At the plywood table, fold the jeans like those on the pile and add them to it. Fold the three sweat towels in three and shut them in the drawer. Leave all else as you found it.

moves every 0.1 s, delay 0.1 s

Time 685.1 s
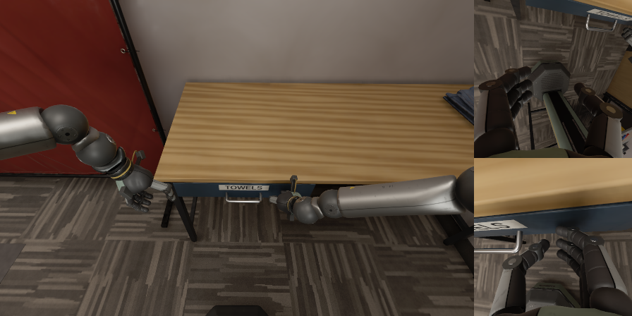C548 R546687357487577563599514504010t500485645i523514647m500513647r477513647e616581297 L444643329532595500595468499070t500545645i523457647m500457647r477457647e371551280 E500549

R501494472t500489500i500510500m500511500r500511500
R502490468499500501500t500488500i500509499m500512500r500512500
R505485470496500502500t500488500i500509499m500512500r500512500
R507480476493499502500t500487500i500511499m500512500r500512500
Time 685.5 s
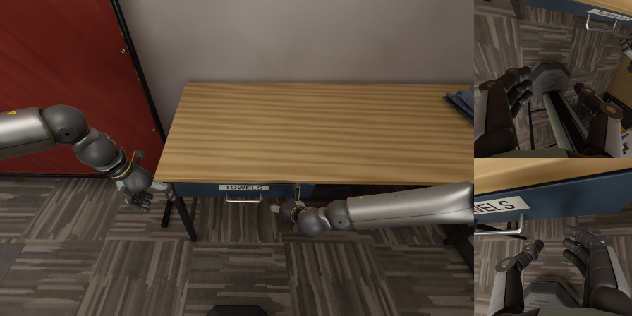C548 R546684345486578561599514504034t500473645i523526647m500526647r477526647e620580294 L444643329532595500595468499070t500545645i523457647m500457647r477457647e371551280 E500549

R509476481489498503500t500487500i500512500m500512500r500512500
R512472485487498503500t500487500i500512500m500512500r500512500
R514470486487498503500t500487500i500512500m500512500r500512500
R514469486486498503500t500487500i500512500m500512500r500512500
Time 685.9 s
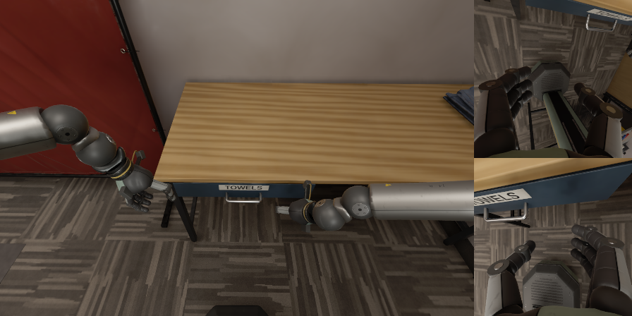C548 R551673338481586548598519504062t500459645i523540647m500540647r477540647e628571288 L444643329532595500595468499070t500545645i523457647m500457647r477457647e371551280 E500549

R515469486486498503500t500487500i500512500m500512500r500512500
R515470486486498503500i500509500m500509500r500509500
R514469487486497503500e507477490
R513471488486498503500
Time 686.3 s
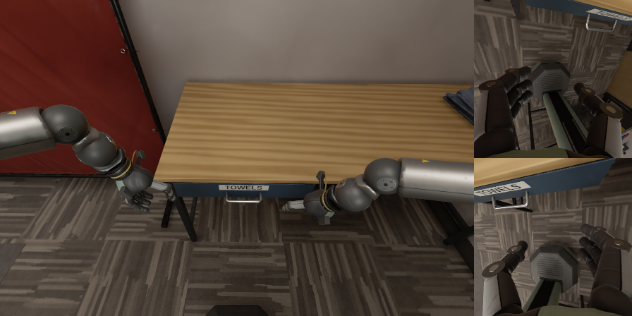C548 R557660331475592529597525503088t500447645i523553647m500552647r477552647e635561281 L444643329532595500595468499070t500545645i523457647m500457647r477457647e371551280 E500549

R511474489488498503500
R510478490490498502500
R508484493492499501500
R505489495495499501500
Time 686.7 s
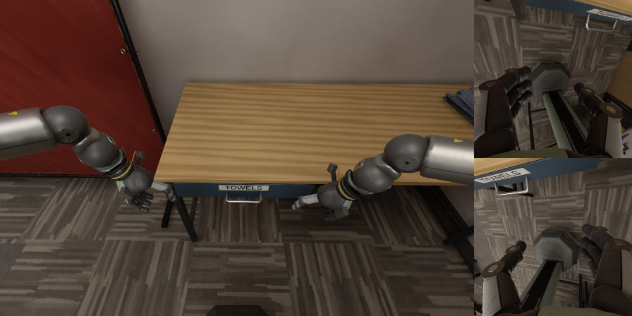C548 R561650327471595514596529501091t500445645i523554647m500554647r477554647e638554276 L444643329532595500595468499070t500545645i523457647m500457647r477457647e371551280 E500549

R502494497
R500497499499500500500
hold
hold
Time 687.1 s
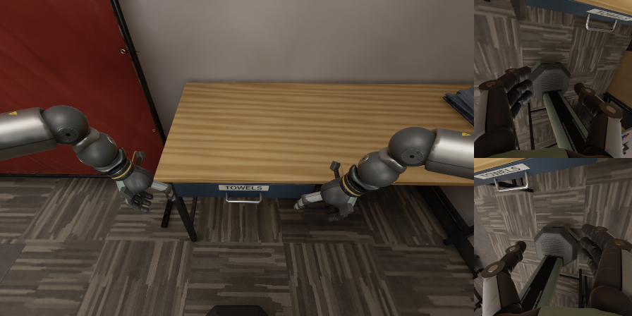C548 R562648326470595510595530501091t500445645i523554647m500554647r477554647e639553275 L444643329532595500595468499070t500545645i523457647m500457647r477457647e371551280 E500549

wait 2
R500500500
hold
R500500500
hold
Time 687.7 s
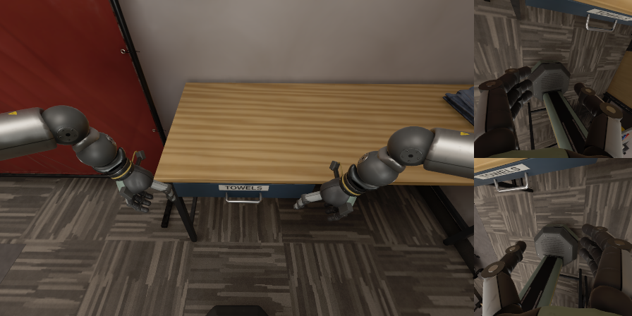C548 R562648326470595510595530501091t500445645i523554647m500554647r477554647e638553276 L444643329532595500595468499070t500545645i523457647m500457647r477457647e371551280 E500549

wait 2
E488495
E462484
E429470
E400457
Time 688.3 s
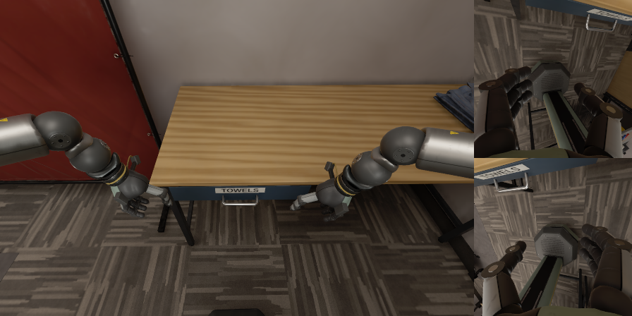C547 R557649329470595508595530506091t500445645i523554647m500554647r477554647e636554283 L439643326532595502595468504070t500545645i523457647m500457647r477457647e368551273 E497547

E386451
E389453
E411462
E445476
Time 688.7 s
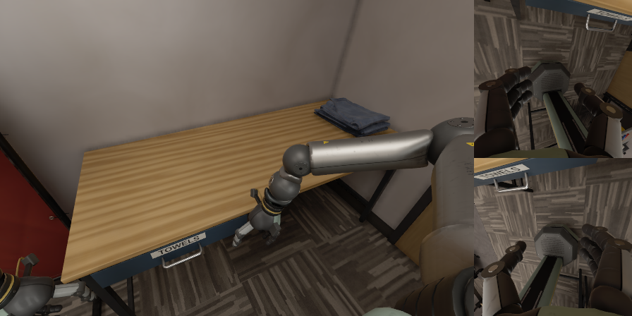C536 R507653341469595494583530547091t500445645i523554647m500554647r477554647e599558334 L403648286528595515583468545070t500545645i523457647m500457647r477457647e363556207 E471536

hold
hold
hold
hold
